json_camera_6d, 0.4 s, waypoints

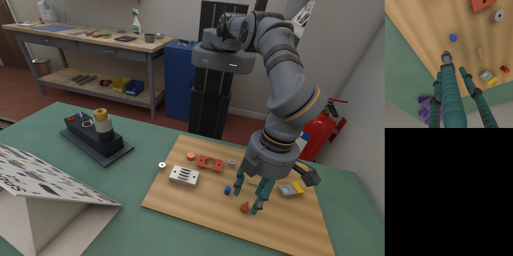R 158 190 495, -8 80 60, -5 -60 80, 57. Base. Camera 507, 8 -80 -60
{"arm": {"position": [0.158, 0.190, 0.495], "rotation": [-0.996, -0.032, -0.085, -0.049, -0.599, 0.799], "gripper": 0.057}, "base": [0.000, 0.000, 0.000]}

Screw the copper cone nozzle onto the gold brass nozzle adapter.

{"arm": {"position": [0.153, 0.229, 0.522], "rotation": [-0.996, -0.032, -0.085, -0.049, -0.600, 0.799], "gripper": 0.039}, "base": [0.000, 0.000, 0.000]}
